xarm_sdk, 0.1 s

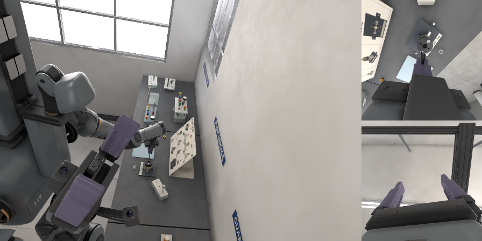R 411 -249 1189, 38 0 92, 3 100 -2, 94. L 293 696 181, 0 0 -100, -87 -50 0, 4. Base. Camera 487 -424 1398, -2 79 -62, 97 16 17
right.set_servo_cartesian([410.5, -249.2, 1189.2, -1.0, 22.6, -2.3])
right.set_gripper_position(850)
left.set_servo_cartesian([293.0, 696.3, 180.8, 179.8, -0.1, -60.1])
left.set_gripper_position(40)
base.move(0.0, 0.0, 0.0)

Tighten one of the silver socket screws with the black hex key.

right.set_servo_cartesian([410.6, -249.2, 1189.0, -1.0, 22.6, -2.3])
left.set_servo_cartesian([293.0, 695.8, 179.0, 180.2, -0.3, -64.3])
left.set_gripper_position(0)
base.move(0.1, 0.0, 0.0)
